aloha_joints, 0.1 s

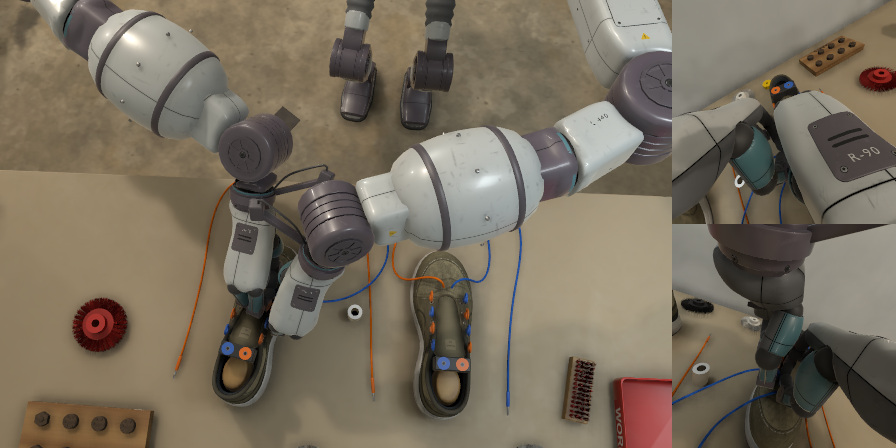R joints 143 47 -106 112 -132 66 -88, 847 -139 74, 25 12 -96, 96 -19 22, 0, tips 24 48 133, 28 64 136, 9 55 85. L joints 137 21 -93 86 80 -71 70, 848 -106 74, -22 -19 -96, -98 5 21, 0, tips 24 -46 134, 28 -69 136, 8 -56 79. Torso joints 242. Base. Camera 980 5 1023, -27 -6 -96, -16 99 -1
[2.385, 0.361, -1.621, 1.494, 1.392, -1.236, 1.216, 0.00, 0.024, -0.046, 0.134, 0.028, -0.069, 0.136, 0.008, -0.056, 0.079, 2.503, 0.823, -1.844, 1.961, -2.306, 1.144, -1.538, 0.00, 0.024, 0.048, 0.133, 0.028, 0.064, 0.136, 0.009, 0.055, 0.085, 0.242, 0.000, 0.000, 0.000]

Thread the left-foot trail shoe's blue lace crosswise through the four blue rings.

[2.385, 0.361, -1.621, 1.493, 1.392, -1.236, 1.216, 0.03, 0.024, -0.041, 0.134, 0.027, -0.076, 0.136, 0.008, -0.055, 0.086, 2.503, 0.823, -1.844, 1.960, -2.306, 1.144, -1.538, 0.00, 0.025, 0.054, 0.130, 0.029, 0.058, 0.132, 0.009, 0.055, 0.084, 0.242, 0.000, 0.000, 0.000]
